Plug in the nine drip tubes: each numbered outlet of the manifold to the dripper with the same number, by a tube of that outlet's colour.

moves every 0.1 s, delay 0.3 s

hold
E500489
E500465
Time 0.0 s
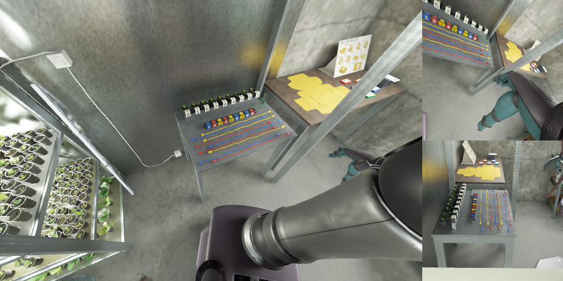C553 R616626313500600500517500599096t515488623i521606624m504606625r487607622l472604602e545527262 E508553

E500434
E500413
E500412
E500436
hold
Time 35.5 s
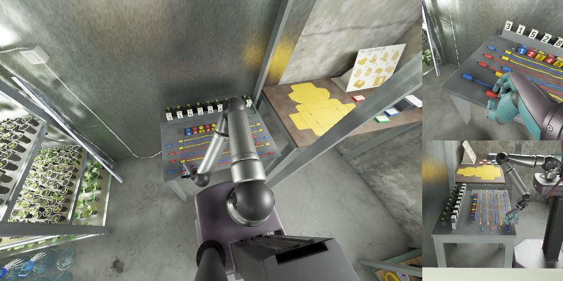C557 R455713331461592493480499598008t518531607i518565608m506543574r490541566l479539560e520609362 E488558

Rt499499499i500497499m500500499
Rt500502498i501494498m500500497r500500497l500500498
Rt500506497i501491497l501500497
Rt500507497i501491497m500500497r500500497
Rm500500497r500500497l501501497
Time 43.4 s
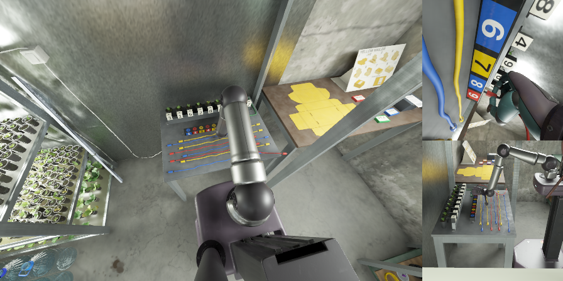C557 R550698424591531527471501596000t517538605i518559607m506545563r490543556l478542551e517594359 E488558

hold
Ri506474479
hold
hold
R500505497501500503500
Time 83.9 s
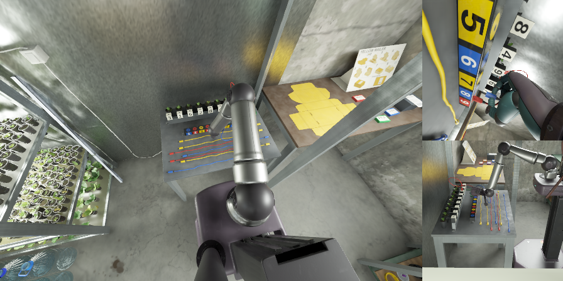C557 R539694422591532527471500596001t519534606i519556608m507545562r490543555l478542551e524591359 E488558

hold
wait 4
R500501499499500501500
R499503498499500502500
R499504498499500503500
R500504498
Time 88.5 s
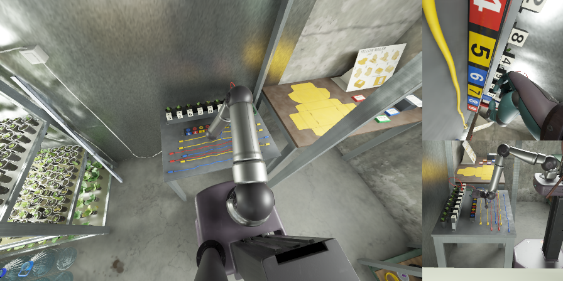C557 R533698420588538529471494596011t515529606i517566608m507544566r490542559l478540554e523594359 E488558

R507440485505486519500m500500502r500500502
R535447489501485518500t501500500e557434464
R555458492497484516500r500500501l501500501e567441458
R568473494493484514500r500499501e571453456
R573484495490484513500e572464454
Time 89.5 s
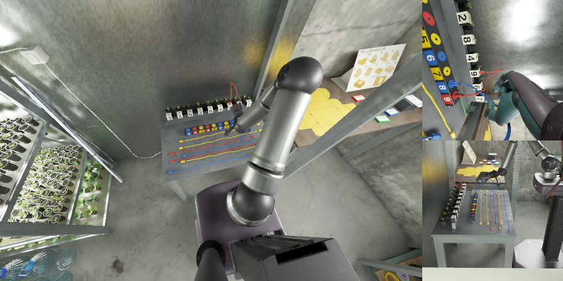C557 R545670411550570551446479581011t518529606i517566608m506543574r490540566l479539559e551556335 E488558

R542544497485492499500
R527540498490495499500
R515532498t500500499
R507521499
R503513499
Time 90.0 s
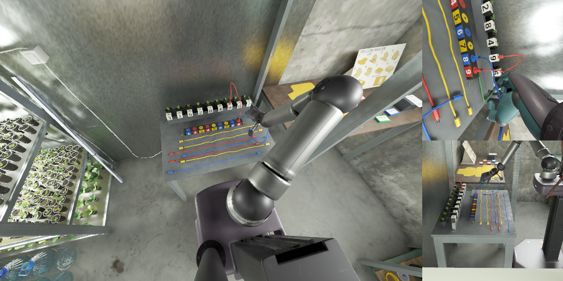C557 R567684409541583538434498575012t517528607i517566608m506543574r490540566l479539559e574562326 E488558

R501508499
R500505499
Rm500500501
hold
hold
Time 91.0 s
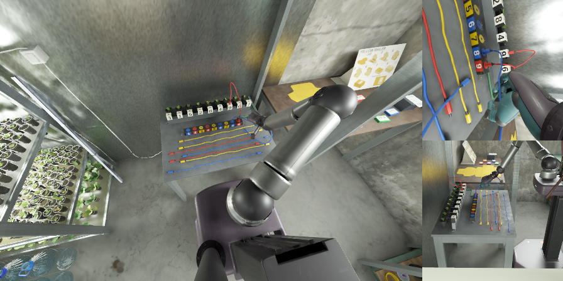C557 R570692409541584536433500574011t517528606i517566608m506543574r490540566l479539559e579571328 E488558

hold
R498500498
hold
hold
R499499499m500500501
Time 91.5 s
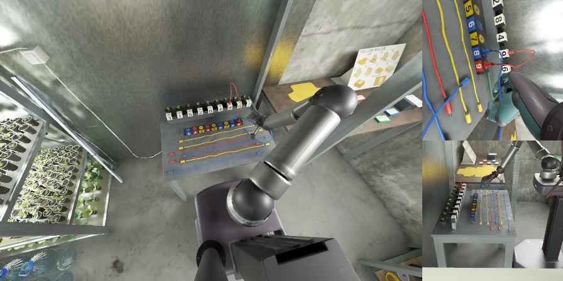C557 R570692409541584536433500574012t517528606i517566608m506544574r490540566l479539559e579571328 E488558

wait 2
R490501498m500499500
R482503497500498500500
R479505496500490500500
R484505496500480501500
R491504495500475501500m500501500
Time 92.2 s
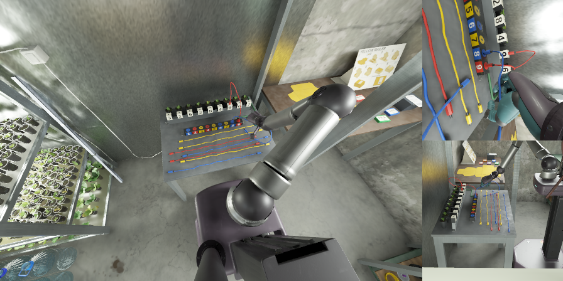C557 R569692409541584536433500574011t517528606i517566608m506543575r490540566l479539559e578570328 E488558

R498503496500474500500e587583431
R503500499501475499500e581611422
R505498500501473499500e563624425
R506496500501471500500e535615442
R503497499501468501500e513592464
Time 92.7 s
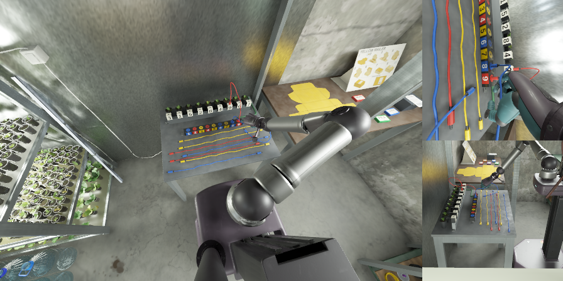C557 R562695407530585544417500556011t517528606i517566608m506544574r490540566l479539559e593582319 E488558

R499498498501467501500
R498500498501467501500
R498501498501467501500
R499502498500466500500t500500501
R499504498500468500500e487516524
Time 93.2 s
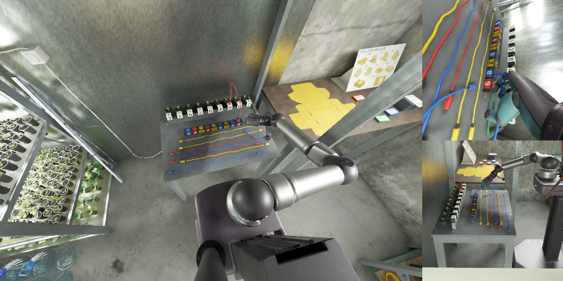C557 R563695408511584553402501520012t517528606i517566608m506544574r490540566l479539559e608623298 E488558

R498509498500473500500m500499500e486515526
R497514498500480500500i500500499
R497516498
R498515498
R499511498500498500500
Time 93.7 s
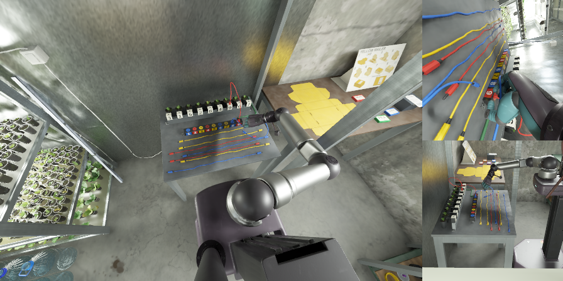C557 R562697408486584552403500474011t517528607i517566608m506543575r490540566l479539559e604633305 E488558

R499507499m500501500
Rt501500499
R500501499i500500501
Rt500500499
hold
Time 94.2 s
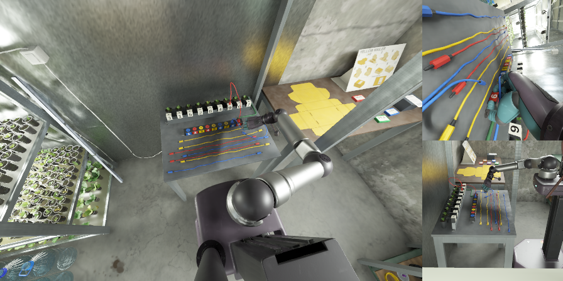C557 R561702408482584551405500467011t517528607i517566607m506543574r490540566l479539559e601636308 E488558

hold
hold
hold
Rt499499501
hold
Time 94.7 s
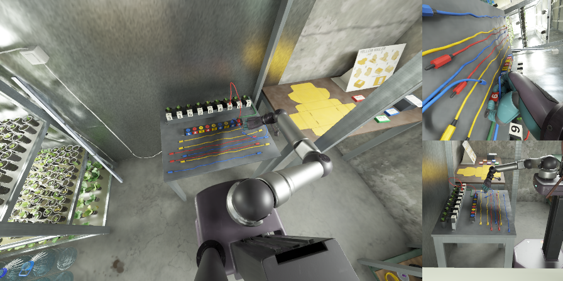C557 R561703408482584551405500467011t518528606i517566608m506544574r490540566l479539559e601637308 E488558

R496501496501495500500
R492503493501489500500
R489505490500483500500
R488506490500479499500
R488508489500478499500
R488510489501478499500
R490513489501483500500
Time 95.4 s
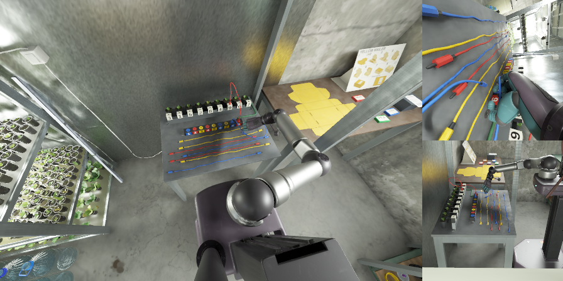C557 R559703407478584550409500460012t517528607i517566608m506544574r490540566l479539559e600637310 E488558

R493515490i500501500
R497515491t501500500e496510502
R499514493500497499500e496511500
R501511494i500503500e497508500
R503507495i500504500
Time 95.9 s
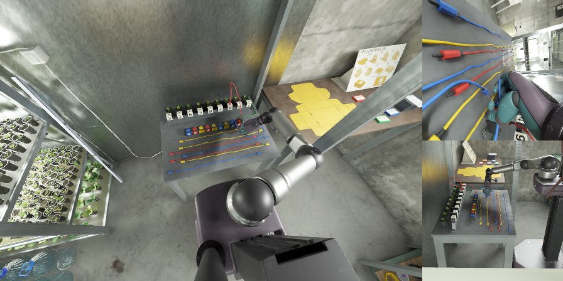C557 R554707404467584543421500439011t517528607i518564608m506544574r490540566l479539559e597638316 E488558

R506506496t499500499
R506506497i499505502
R506507497i499505503
R505510497i499505503
R504512496
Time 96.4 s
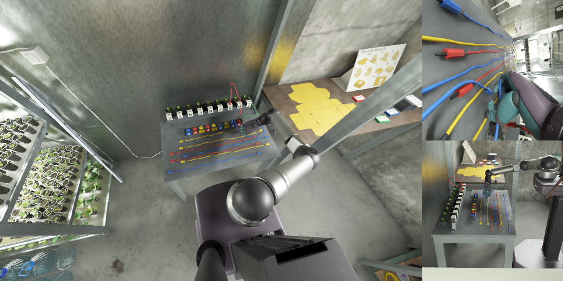C557 R553710404466584542421499439010t518528606i518564606m506544574r490540566l479539559e596640317 E488558

R503514495t500500501i499505504
hold
R503514494t500503499i500501502m500500499r500500499
Rt500506498i500497501m500500497r500500497l500500497
Rt501507498i501496501l501500497
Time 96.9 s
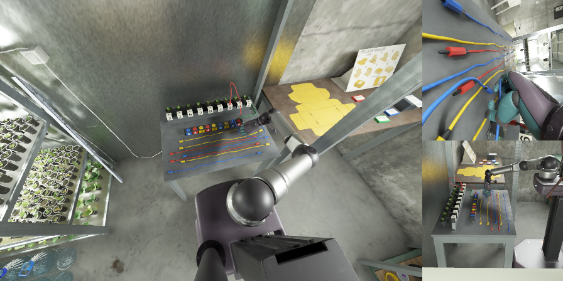C557 R554710405466584542421498439011t517528606i518565605m506544575r490540566l479539559e595640319 E488558

Rt501504499i500499503m500500497r500500497
Rt500501500i499502505m500500497r500500497l501501498
Rt500499501m500500497l501500498
R504511496m500500497r500500497l500500498
R505510497i499504506m500500497r500501498l500501498
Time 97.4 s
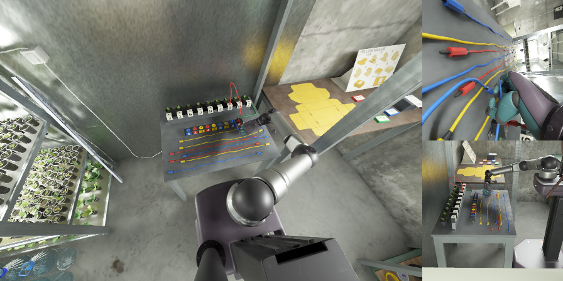C557 R554711405466584541421498439002t518534605i519558601m506544572r490540563l479539557e595640319 E488558

R507508499m500500499r500502499l500501500
R506510499m500500501r500501501l500500501
R505512498m500500503r500500502l500499502
Rt499499501r500500503l500499502
Rm500500503r500500502
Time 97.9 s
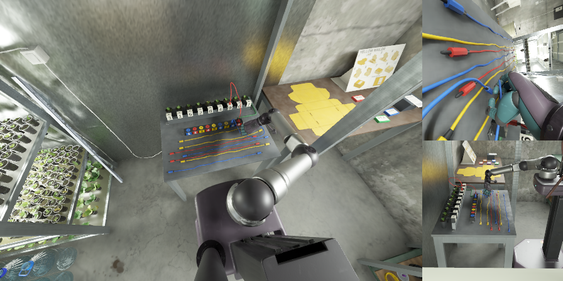C557 R555710405466584541421498439002t518534605i519558602m506544567r490541560l479540554e595640319 E488558

Ri499504505r500500502l501500502
hold
Rm500500501
hold
Rr500500501
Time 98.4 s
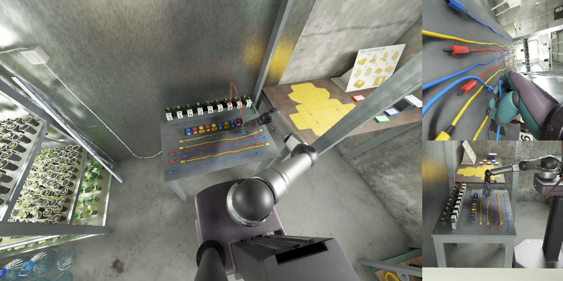C557 R555710405466584542421498438003t517533606i519558602m507544571r490541563l478539557e594640320 E488558

Rm500500501
R502507496t500498501i499506506
R501496497t499490505i497513510m500500502l500500501
R499487498t498481508i497520511r500499501l500500502
R498483497t496481507i497524511m500500502r500500502
R496480496t496483504i498522506
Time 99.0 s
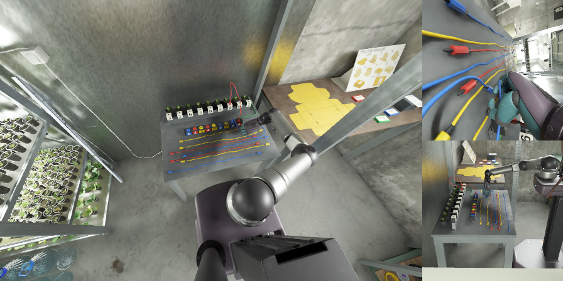C557 R555710405466584542421498438003t517532607i519558603m507544572r490541564l479539558e594640320 E488558

R496477494t497488501i499517503r500500501
R495474493t499492501i501513502e508491492
R493472492t500496500
R493468491t502499500i502506500
R492465490t502503500i503504500
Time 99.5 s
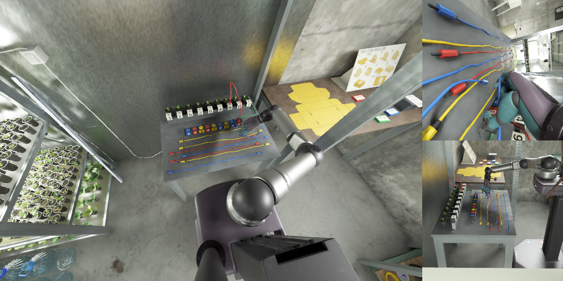C557 R554703405467584542422500438043t513506615i514586617m507544574r490540566l479539560e596636318 E488558

R493463490t501505500i503503499
R494462490i503504499
R495463491i503505499
R497466491i503508499e505487495
R498472491t500501500
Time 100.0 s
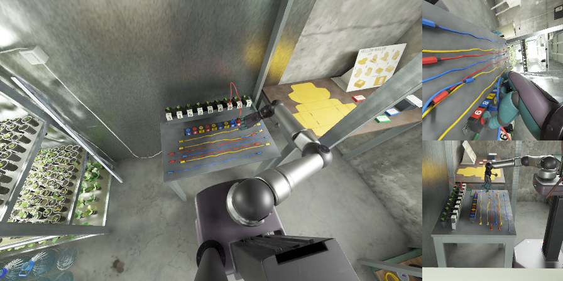C557 R551691403468584543421501439041t515508616i514584617m507544574r490540566l479539560e600630314 E488558

Ri503512499
Ri503515499
Ri501507499
Ri498496500
Ri498493501
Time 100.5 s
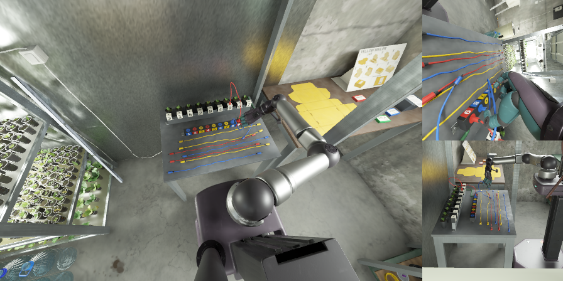C557 R550682401468585543421501439039t515510616i516583617m507544574r490540566l479539560e602625312 E488558

hold
Ri499497500
hold
hold
hold
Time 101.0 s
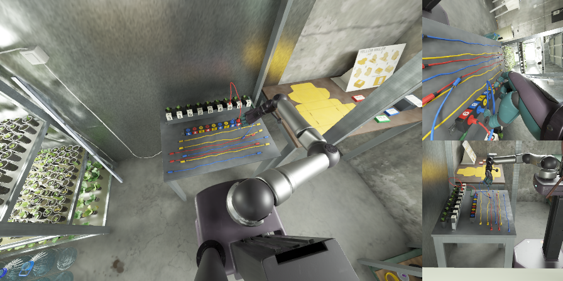C557 R550681401466584542422500437039t515510616i516585617m507544574r490540566l479539560e602625313 E488558

hold
R502494494
R504488488
R504482481500504500500
R503481476500509499500
R499482474499515499500
R496485474498518499500
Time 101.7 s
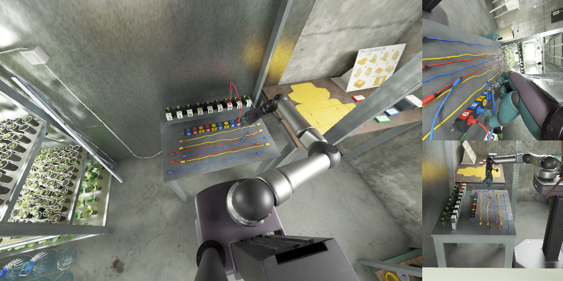C557 R550680401466584542422500437039t515510616i515584616m507544574r490540566l479539560e602624312 E488558

R493487475498520500500e514490461
R490489476498521500500e512490462
R488491477498521500500e510490464
R487492479498519500500
R487494483499514500500
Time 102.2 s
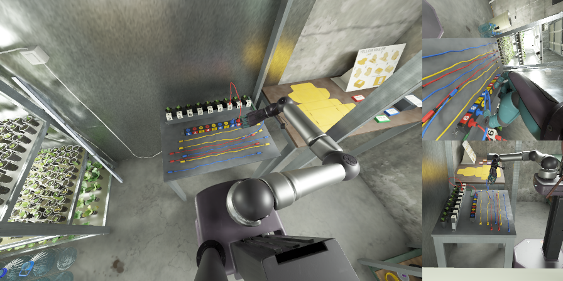C557 R551673391476585546412500453039t515510616i515584616m507544574r490540566l479539560e608619299 E488558

R488496486499509500500
hold
hold
R498499498
hold
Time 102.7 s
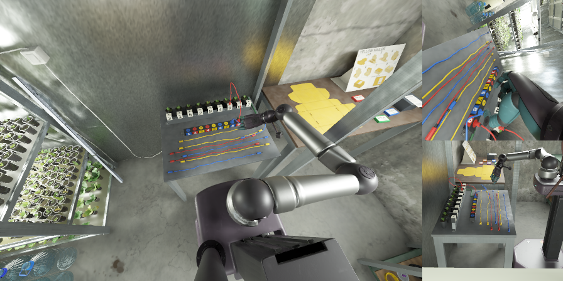C557 R547671384487586549403500474039t515510616i515584616m507544574r490540566l479539560e611615287 E488558

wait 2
R502505496497506499500t500503496i501495493
R505511493493512498500t501511491i502489491
R507515494489519498500t501511492i501489493
R506516498486523498500t501509495i501491498
R504515503485525499500t501508498
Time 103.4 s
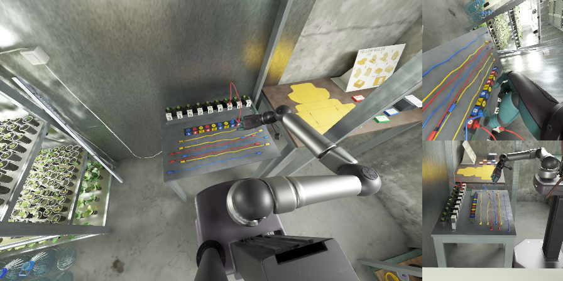C557 R545670383488587548403500477037t515511615i515582615m507544574r490540566l479539560e611614286 E488558

R503514506484526500500t501507500i501495500
R503514507485527502500t500499499i501497498r500500499e494478516
R503514507485527503500t500508496i502487494m500500497r500500497l500500498e493482518
R504514507485527504500t501500500i500498500m499500500r499500500l500499500e494484515
R504513508485526505500t501501501r500500501e493487518
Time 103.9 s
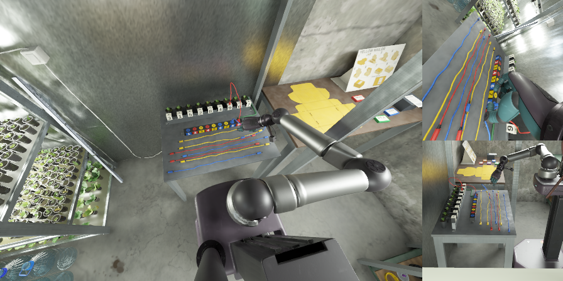C557 R548677382502594533400500507015t517526607i517569608m507544574r490540566l479539560e610604289 E488558

R504514508485526506500t501503500i500499501m500500501r500500501l501500500e494489516
R504514508486527507500t500500501i500502501m500500501l501500500e494492515
R504515507486527508500e495495513
R504515507487527509500e497498509
R504515506488526510500t500499500
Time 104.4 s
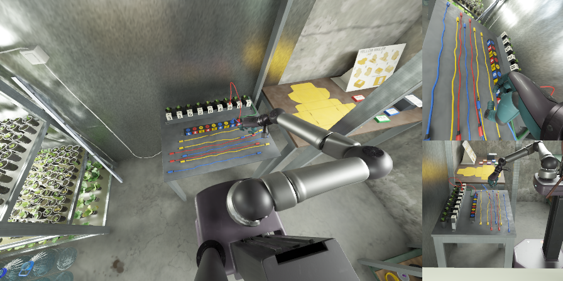C557 R550683384504599510410499543010t518529606i518564607m506543574r490540566l479539559e608598295 E488558

R504515505489526511500
R505516504489526512500
R504516503490527512500
R504517502491527513500
R503518501493526513500
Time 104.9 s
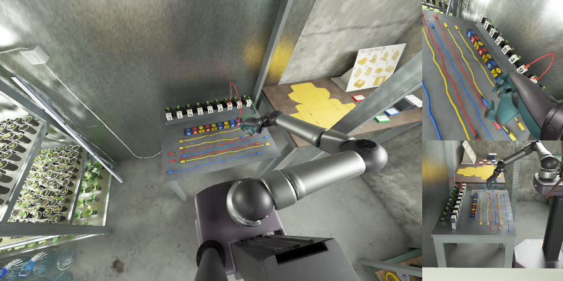C557 R552689386491599493432499573011t518528607i518565608m506543575r490540566l479539559e607597300 E488558

R503520501494524513500
R503523500496520511500
R501521499497513507500
R500517499
R499511499
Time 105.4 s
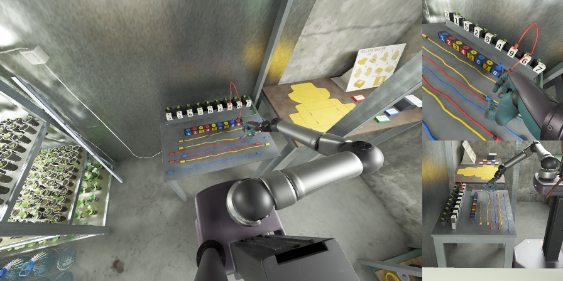C557 R552696387469594488462500593011t518528606i518565608m506543575r490540566l479539559e607601299 E488558

R499507499
R500504499
hold
hold
hold
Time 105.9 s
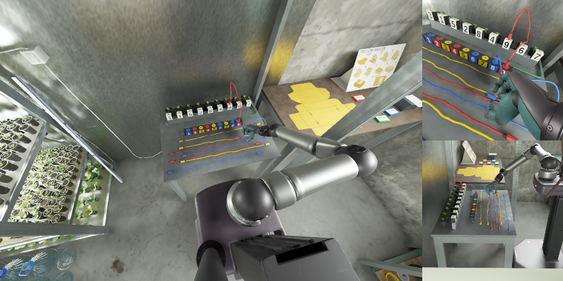C557 R553702387462592489473500596011t518528606i518565608m506543575r490540566l479539559e608606299 E488558

hold
R497504505500501500500
R496509510500502500500
R495514512
R496515511
R497515507
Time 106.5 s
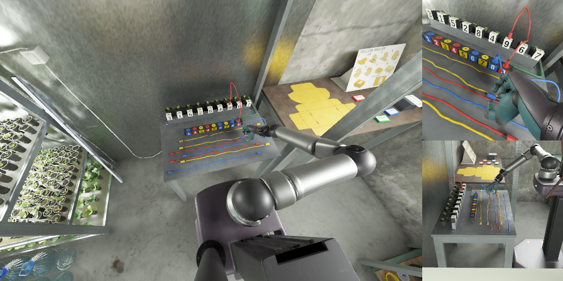C557 R552704388462592490474500596011t518528606i518565608m506543575r490540566l479539559e608606300 E488558

R498513505
R499511502
R499509501501501500500
R498506503
R497503506
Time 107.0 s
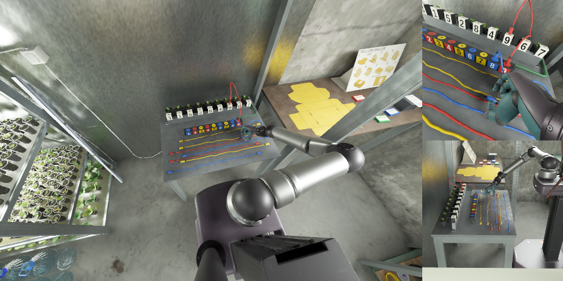C557 R551709392462592490475500597011t518528606i518565608m506543575r490540566l479539559e606611304 E488558

R497500509
R496499511
R496499511
R496499511
R496499511
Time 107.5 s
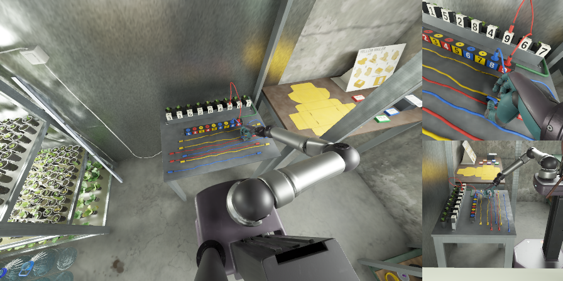C557 R551712394462592491476499597011t518528607i518565608m506543575r490540566l479539559e606614306 E488558

R496499511
R496499511
R496499510
R497499507
hold
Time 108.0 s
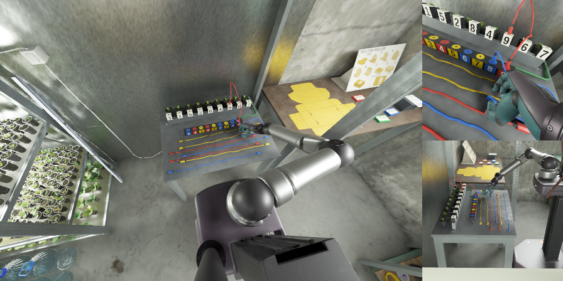C557 R550712399462592491476499597011t518528607i518565608m506543575r490540566l479539559e604614310 E488558

hold
hold
Ri499501500
hold
hold
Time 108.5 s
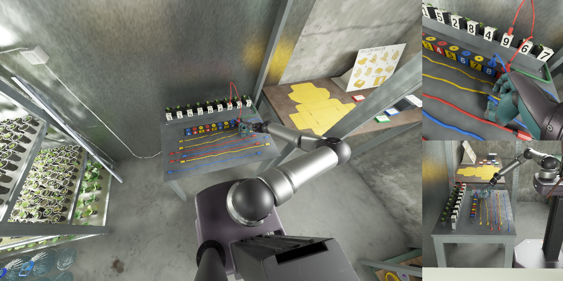C557 R549712402462592491476500597011t518528607i518565608m506543575r490540566l479539559e603615312 E488558

hold
R501499498499507500500
R503500496499514499500
R505499494499515499500
R506499493
R505499492
R503500491
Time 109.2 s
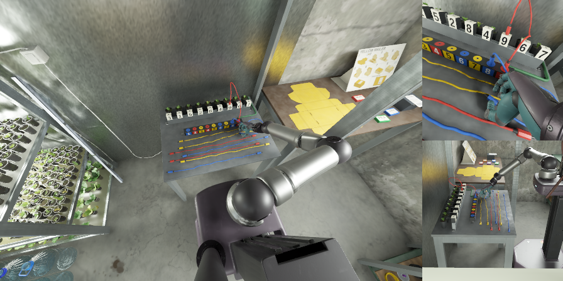C557 R549712401461592492481500598011t518528607i517566608m506543575r490540566l479539559e603612313 E488558

R502500491
R501501491
R501502493
R500504496
R500506498
